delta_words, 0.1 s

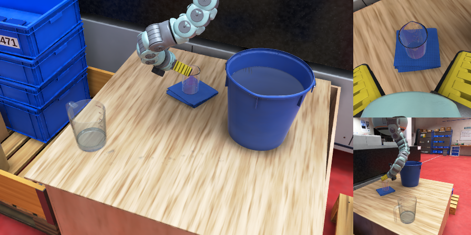R 16 718 1127, 50 64 58, 76 0 -65, 87. Camera 1444, 2 65 76, 100 -2 0

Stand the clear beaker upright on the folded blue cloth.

done
